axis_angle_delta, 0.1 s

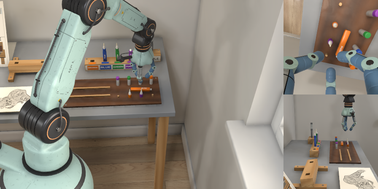R 455 -118 925, 0 1 -100, 98 22 0, 27, tips 0 -22 147, 18 11 147, -19 11 147. Base. Camera -658 -606 2015, 65 29 -70, 41 -91 1

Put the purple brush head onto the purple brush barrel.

position: -0.1 0.0 -3.7; rotation: 0.00 0.00 1.00 8.5; thumb: 0.0 0.0 0.0; index: 0.0 0.0 0.0; middle: 0.0 0.0 0.0
